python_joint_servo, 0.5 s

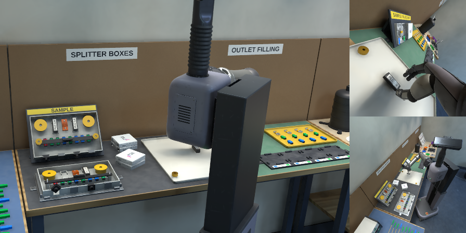R joints 111 104 40 122 54 102 -23, 229 -434 71, 1 0 -100, -67 -75 0, 32, tips 12 17 105, 20 62 105, 5 62 105, -8 34 55. Torso joints 835. Base. Camera -512 1246 857, 42 -83 -36, -88 -47 6
arm.servo_j([1.932, 1.822, 0.695, 2.122, 0.937, 1.773, -0.401])
arm.gripper.move(0.032)
arm.move_thumb(0.012, 0.017, 0.105)
arm.move_index(0.020, 0.062, 0.105)
arm.move_middle(0.005, 0.062, 0.105)
arm.move_ring(-0.008, 0.034, 0.055)
torso.move(0.835)
base.move(0.000, 0.000, 0.000)

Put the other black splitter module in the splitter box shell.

arm.servo_j([1.924, 1.786, 0.625, 2.044, 0.950, 1.684, -0.370])
arm.move_thumb(0.012, 0.017, 0.104)
